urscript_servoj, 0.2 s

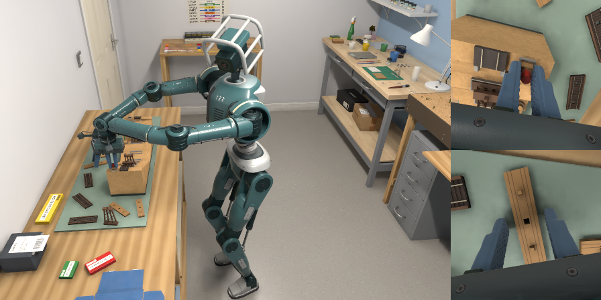R joints 86 15 -115 39 -79 54 20, 689 -202 29, 31 2 -95, 9 -100 1, 42. L joints 90 7 -82 46 -95 95 114, 607 72 171, 0 -1 -100, 97 -26 1, 13. Torso joints 454. Base. Camera 598 1407 1047, -29 -79 -54, -94 35 0
servoj([1.5004, 0.2697, -2.0026, 0.6873, -1.3768, 0.9401, 0.3449]) # right
rq_move(157) # right
servoj([1.5710, 0.1154, -1.4331, 0.7970, -1.6642, 1.6605, 1.9866]) # left
rq_move(224) # left
set_torso([0.454])
set_base([0.000, 0.000, 0.0000])

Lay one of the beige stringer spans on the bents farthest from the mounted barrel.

servoj([1.4958, 0.2689, -2.0030, 0.6844, -1.3779, 0.9360, 0.3440]) # right
servoj([1.5640, 0.1186, -1.4353, 0.8035, -1.6666, 1.6544, 1.9892]) # left
rq_move(235) # left
set_base([0.000, 0.000, -0.0002])
